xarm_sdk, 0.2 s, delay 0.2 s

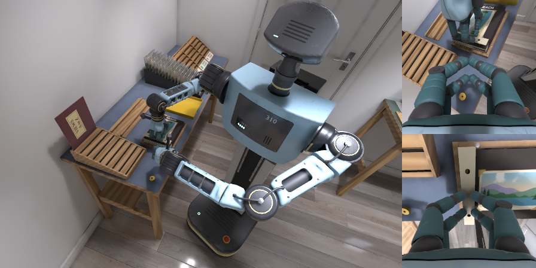R 210 -414 874, -1 0 -100, -92 -38 1, 7, tips 19 -13 130, 19 10 130, -19 11 130, -19 -12 130. L 293 -294 939, -36 -66 -66, -75 63 -23, 0, tips 19 6 130, 19 -7 130, -19 -6 130, -19 7 130. Base. Camera 638 140 1667, -56 -39 -73, -66 74 11
right.set_servo_cartesian([210.3, -413.9, 873.6, 179.6, 0.0, -67.5])
right.set_gripper_position(52)
right.move_thumb(18.6, -12.5, 130.0)
right.move_index(18.6, 10.5, 129.9)
right.move_middle(-18.6, 11.0, 129.8)
right.move_ring(-18.6, -12.0, 130.0)
left.set_servo_cartesian([292.8, -293.8, 938.9, -161.0, -46.1, -143.8])
left.set_gripper_position(0)
left.move_thumb(18.6, 5.7, 130.2)
left.move_index(18.6, -7.5, 130.5)
left.move_middle(-18.6, -6.1, 130.1)
left.move_ring(-18.6, 7.0, 130.1)
base.move(0.0, 0.0, 0.0)

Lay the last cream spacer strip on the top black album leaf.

right.set_servo_cartesian([211.8, -413.1, 860.1, 179.7, 0.0, -67.5])
right.set_gripper_position(0)
right.move_thumb(18.5, -6.8, 127.9)
right.move_index(18.6, 1.4, 125.8)
right.move_middle(-18.6, 2.1, 125.8)
right.move_ring(-18.6, -2.1, 125.9)
left.set_servo_cartesian([292.4, -293.7, 939.0, -161.0, -46.0, -143.9])
left.move_thumb(18.6, 4.3, 130.0)
left.move_index(18.6, -3.6, 128.7)
left.move_middle(-18.6, -2.3, 128.8)
left.move_ring(-18.6, 3.3, 128.9)
base.move(-0.1, -0.1, 0.0)
